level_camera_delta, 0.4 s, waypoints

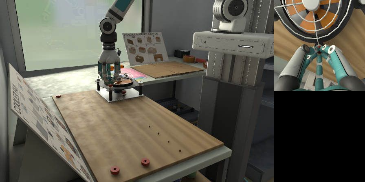R -126 300 1000, 0 100 0, 23 0 -97, 13, tips 0 -15 146, 14 -4 147, 8 11 147, -8 12 147, -14 -4 146. Base. Camera 1243, 0 33 94, 100 -1 0

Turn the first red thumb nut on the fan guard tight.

R501500500500400500500t500500501i500500500m500500500r500499500l500500500
